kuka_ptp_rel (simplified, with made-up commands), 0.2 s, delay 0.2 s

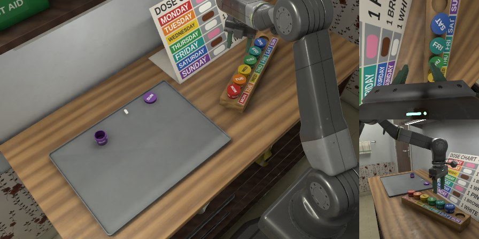R joints 20 51 59 0 70 -134, 629 -271 950, 0 0 -100, -91 -42 0, 58. Torso joints 451. Base. Camera 45 540 1856, 44 -39 -81, -68 -74 -2

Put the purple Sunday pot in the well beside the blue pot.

PTP_REL {A1 -4.47, A2 -1.00, A3 1.92, A4 0.08, A5 -0.80, A6 2.31}
GRIP(52.9)
